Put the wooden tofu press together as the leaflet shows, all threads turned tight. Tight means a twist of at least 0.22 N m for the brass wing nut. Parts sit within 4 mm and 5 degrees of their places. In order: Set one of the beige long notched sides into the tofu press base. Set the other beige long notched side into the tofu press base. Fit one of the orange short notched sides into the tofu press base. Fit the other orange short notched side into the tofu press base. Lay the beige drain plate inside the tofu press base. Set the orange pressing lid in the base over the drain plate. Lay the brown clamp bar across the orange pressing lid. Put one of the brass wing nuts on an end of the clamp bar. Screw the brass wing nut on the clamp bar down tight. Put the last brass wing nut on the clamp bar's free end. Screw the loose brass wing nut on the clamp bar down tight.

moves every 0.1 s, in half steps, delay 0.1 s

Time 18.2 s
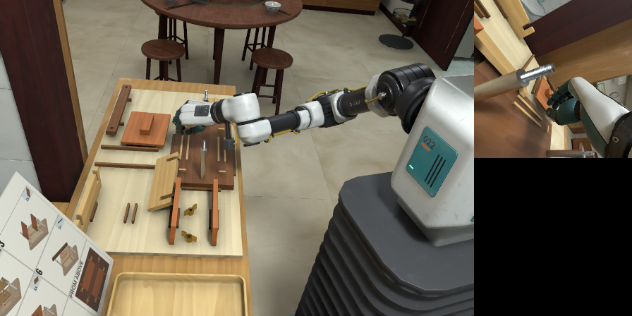C539 R479669481471585544404473489018t515531625i521564626m504563626r487564622l471565610e585645502

R466492463472470502500r500506499l501507499
R464492462472468502500
R463494463472468502500
R465494464472468502500
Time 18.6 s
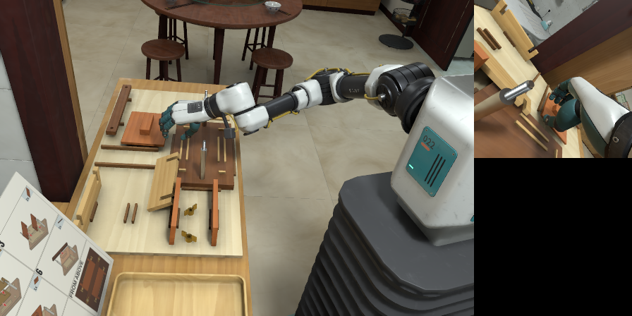C539 R473668474464590524408469477035t515522625i521572625m504572626r487572621l472574609e583635508

R467494464470468504500
R476492464470468504500
R486494461472468502500
R499492462472470502500
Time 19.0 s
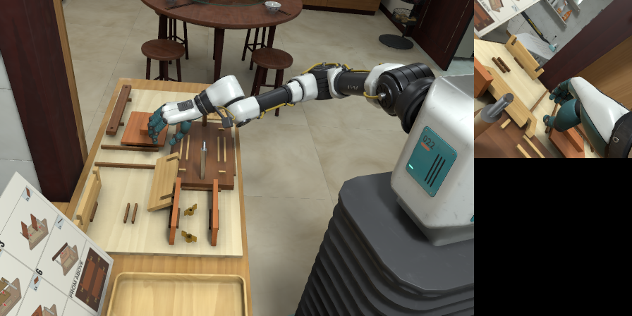C539 R466668466461592494415462463036t515522625i521572625m504572626r487573621l472575609e580632508

R508494460473470503500
R514496465475474502500
R515496468480478502500
R515496473483482501500
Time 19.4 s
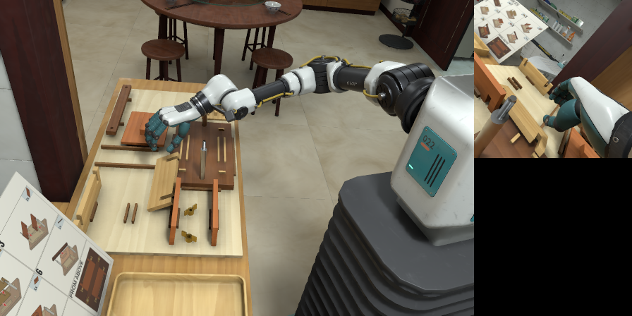C539 R467667459462589474423454455036t515522625i521572625m504572626r487573621l472575609e579627510

R515496473484482500500
R515496473484482500500
R515496471484482500500
R515496471483482501500
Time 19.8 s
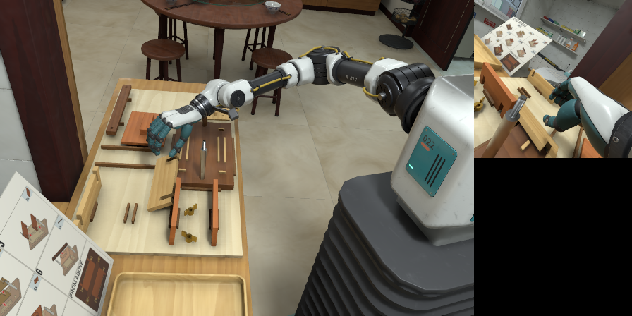C539 R470667454466585460429448452036t515522625i521572625m504572626r487573621l472575609e576621512

R516496466482478500500
R518496460477474502500
R520494459477474502500
R516494466480478502500
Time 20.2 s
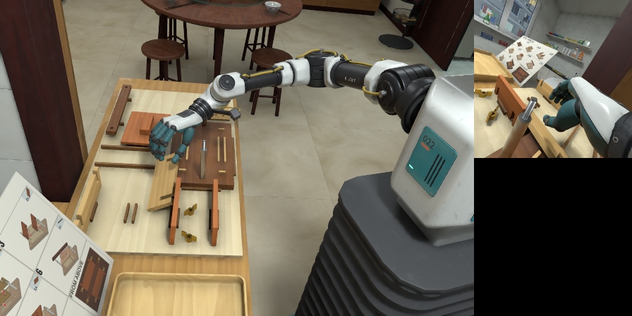C539 R473667447472579445437442449036t515522625i521572625m504572626r487573621l472575609e575625509

R511494478486484501500
R505496488
R502498494
hold
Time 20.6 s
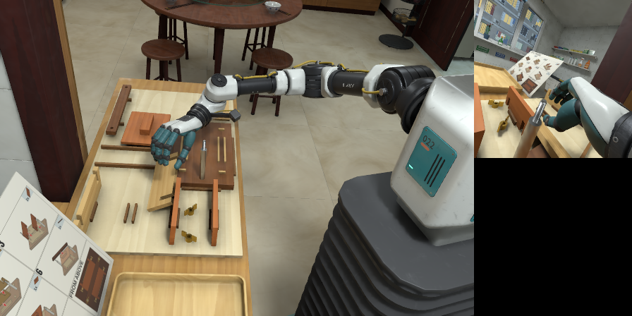C539 R475666442478572434443435449036t515522625i521572625m504572626r487573621l472575609e573632506

hold
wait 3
R500498497
hold
R500498497
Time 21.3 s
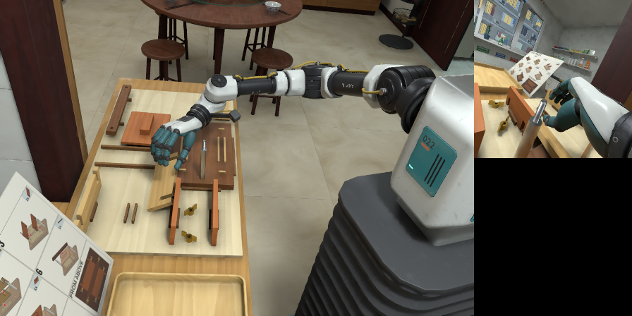C539 R475666442478572434443436449036t515522625i521572625m504572626r487573621l472575609e573632506

hold
hold
R507520492
R512542489
